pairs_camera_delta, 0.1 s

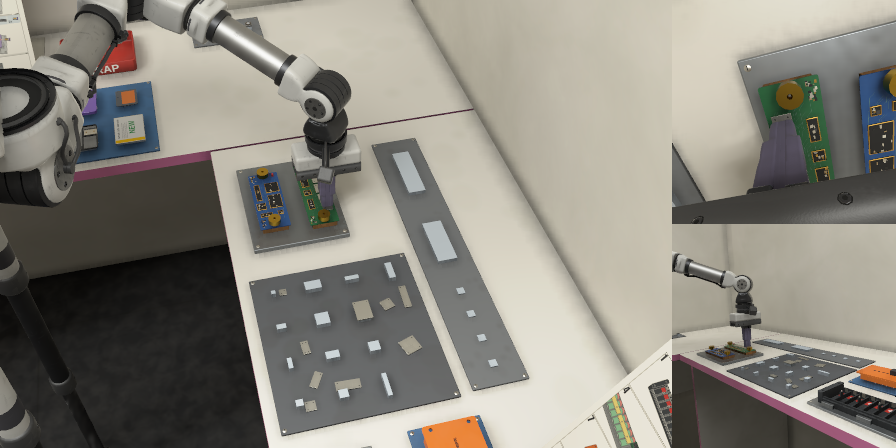R -16 -46 1395, 0 69 72, -97 17 -16, 0. Base. Camera 1018, 0 -69 -73

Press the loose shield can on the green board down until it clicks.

position x=+0 y=+1 z=+0 grip=+1
